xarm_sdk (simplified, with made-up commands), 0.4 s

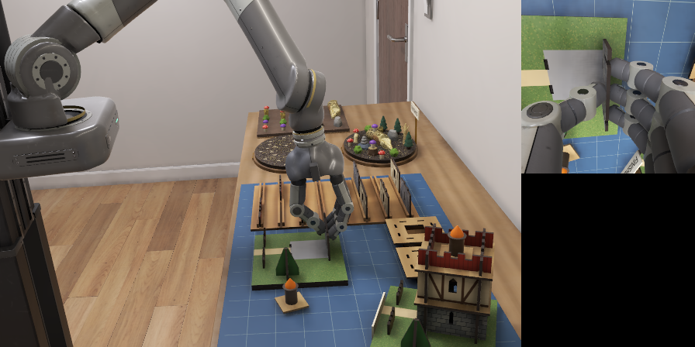R 574 -122 78, 13 -3 -99, 98 -17 13, 0, tips 0 -12 175, 30 8 178, 0 9 178, -30 9 177. Base. Camera 357 -1173 624, 8 92 -37, 99 -12 -8
arm.set_servo_cartesian([574.1, -122.3, 77.5, 172.4, 0.4, 80.2])
arm.set_gripper_position(0)
arm.move_thumb(0.0, -12.4, 175.4)
arm.move_index(30.3, 8.3, 178.0)
arm.move_middle(0.0, 8.8, 178.0)
arm.move_ring(-30.3, 9.5, 177.2)
base.move(0.0, 0.0, 0.0)

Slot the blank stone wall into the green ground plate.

arm.set_servo_cartesian([575.5, -123.2, 76.4, 174.1, 0.4, 79.9])
arm.move_thumb(0.0, -0.4, 169.9)
arm.move_index(30.3, 1.1, 174.9)
arm.move_middle(0.0, 1.8, 175.0)
arm.move_ring(-30.3, 2.6, 174.2)
